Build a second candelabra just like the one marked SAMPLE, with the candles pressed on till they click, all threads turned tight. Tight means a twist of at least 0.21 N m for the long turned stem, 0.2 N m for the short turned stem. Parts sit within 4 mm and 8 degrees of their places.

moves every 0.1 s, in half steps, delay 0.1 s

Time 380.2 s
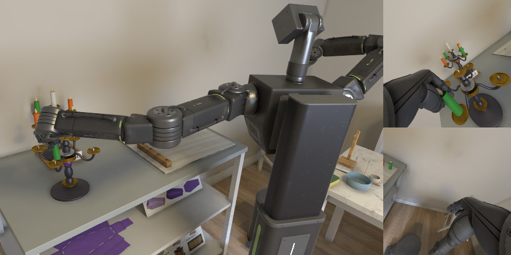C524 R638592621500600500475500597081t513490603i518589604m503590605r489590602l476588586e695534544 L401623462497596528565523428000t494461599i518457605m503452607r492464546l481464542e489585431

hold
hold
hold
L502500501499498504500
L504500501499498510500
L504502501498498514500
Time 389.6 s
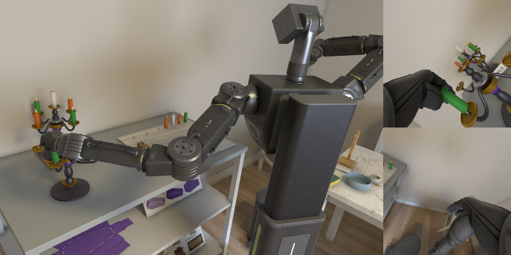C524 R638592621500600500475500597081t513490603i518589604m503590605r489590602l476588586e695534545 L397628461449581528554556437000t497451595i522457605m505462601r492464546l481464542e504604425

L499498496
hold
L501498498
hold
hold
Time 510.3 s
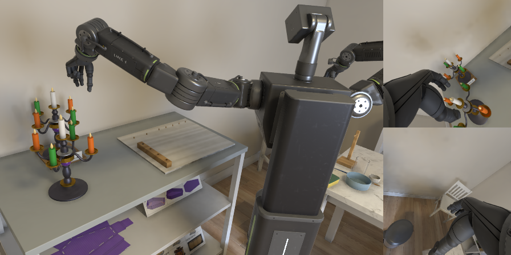C524 R677592611500600500501500600081t513490603i518589604m503590605r489590602l476588586e713534523 L420577482500600500572500431050t512492605i520429605m505429605r491467555l482467550e501563451

done
